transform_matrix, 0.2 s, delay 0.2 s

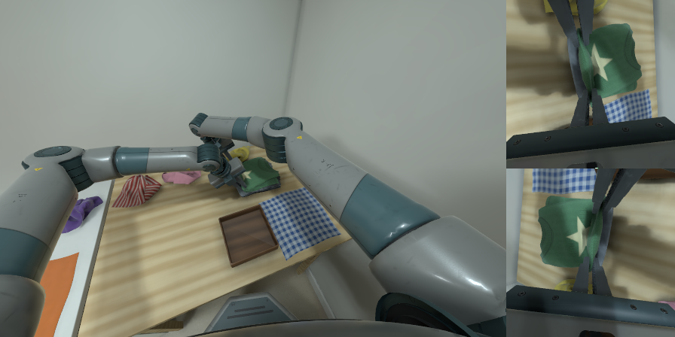R 700 20 74, -1 -39 -92, -27 89 -37, 8. L 585 -12 74, 23 -38 -90, 22 -88 42, 7. Base. Camera 136 -7 661, 68 -8 -73, -11 -99 0
right matrix: -0.961 -0.275 -0.010 0.700 -0.249 0.885 -0.392 0.020 0.117 -0.375 -0.920 0.074; gripper: 0.008
left matrix: 0.949 0.219 0.229 0.585 0.293 -0.879 -0.377 -0.012 0.118 0.425 -0.898 0.074; gripper: 0.007
base: 0.000 0.000 0.000

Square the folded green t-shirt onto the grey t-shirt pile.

right matrix: -0.961 -0.277 -0.009 0.700 -0.252 0.886 -0.388 0.021 0.115 -0.371 -0.921 0.072; gripper: 0.006
left matrix: 0.948 0.221 0.228 0.584 0.295 -0.879 -0.376 -0.010 0.117 0.423 -0.898 0.072; gripper: 0.005
